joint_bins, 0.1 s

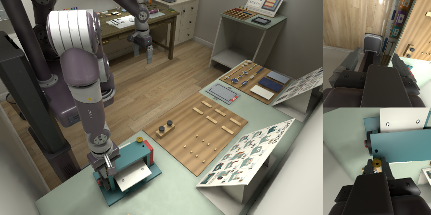R joints 121 14 47 118 -105 0 -103, -62 -397 1005, -1 -2 -100, 100 -6 -1, 26. L joints -33 13 43 73 0 52 33, 412 -42 1148, 0 0 -100, 0 -100 0, 94. Torso joints 874. Base. Camera -198 -769 1679, 53 49 -69, 71 -70 5

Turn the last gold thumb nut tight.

128 130 124 130 148 128 148 1 128 128 128 128 128 128 128 255 128 128 128 128
